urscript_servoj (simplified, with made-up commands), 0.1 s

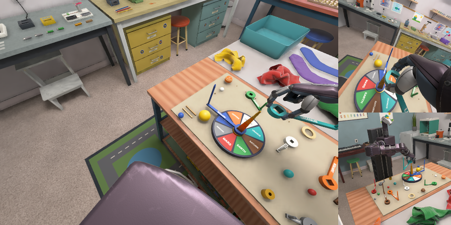R joints 104 52 -99 100 127 -59 -15, 458 -95 210, -30 16 -94, 47 88 0, 36, tips 12 15 104, 19 63 105, 5 65 105, -8 36 47, -18 35 43. Torso joints 568. Base. Camera 107 39 519, 43 32 -85, 59 -80 0
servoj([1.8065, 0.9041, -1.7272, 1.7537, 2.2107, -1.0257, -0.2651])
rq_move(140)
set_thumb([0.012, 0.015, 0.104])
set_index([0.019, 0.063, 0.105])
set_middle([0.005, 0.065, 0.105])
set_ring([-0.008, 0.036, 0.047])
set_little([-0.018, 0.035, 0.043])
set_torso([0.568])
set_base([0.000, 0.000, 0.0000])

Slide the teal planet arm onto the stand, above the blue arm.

servoj([1.7600, 0.8157, -1.6869, 1.6927, 2.2559, -1.0821, -0.3806])
rq_move(188)
set_thumb([0.016, 0.049, 0.092])
set_index([0.018, 0.045, 0.100])
set_middle([0.005, 0.048, 0.100])
set_ring([-0.009, 0.035, 0.047])
set_little([-0.018, 0.034, 0.043])
